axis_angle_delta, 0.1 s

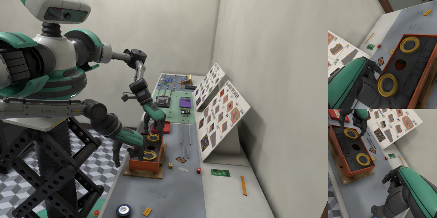R 405 -208 930, 0 0 -100, 77 64 0, 40, tips 15 8 125, 15 84 126, 6 43 74, -10 40 66, -21 39 60. L 420 69 883, 1 0 -100, -90 44 -1, 39, tips 15 -9 124, 15 -84 126, 7 -43 74, -10 -40 66, -21 -39 60. Base. Camera 598 -772 1347, -15 92 -37, 98 18 5

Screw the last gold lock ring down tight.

right position: 0.0 0.0 0.0; gripper: 4.0; thumb: -0.1 0.0 0.0; middle: 0.0 0.0 0.0; ring: 0.0 0.0 0.0; little: 0.0 0.0 0.0
left position: 0.1 -0.1 0.2; rotation: -0.01 -0.03 1.00 23.0; gripper: 2.9; thumb: 0.1 -0.5 0.0; index: 0.1 0.5 0.0; middle: 0.0 0.0 0.0; ring: 0.0 0.0 0.0; little: 0.0 0.0 0.0
base: 0.0 0.0 0.0
